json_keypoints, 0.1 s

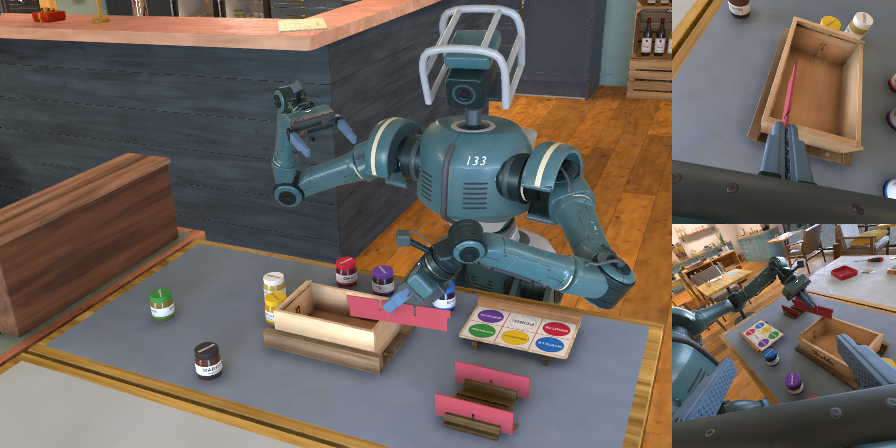R 289 -225 330, 35 88 -33, 92 -39 -7, 110. L 531 113 132, 19 -66 -73, -96 -27 -1, 2. Base. Camera 1530 836 840, -70 -59 -40, -63 78 -5
{"right": {"points": [247.4, -330.6, 369.5, 229.5, -200.0, 334.3, 348.9, -250.6, 325.6]}, "left": {"points": [508.4, 191.8, 219.4, 520.7, 109.6, 132.2, 541.6, 115.5, 132.3]}, "base": [0.0, 0.0, 0.000]}

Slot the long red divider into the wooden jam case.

{"right": {"points": [247.4, -330.7, 369.5, 229.5, -200.1, 334.3, 348.9, -250.7, 325.5]}, "left": {"points": [504.2, 126.5, 218.0, 514.6, 43.7, 131.1, 534.3, 48.6, 131.3]}, "base": [-0.1, 0.0, 0.000]}
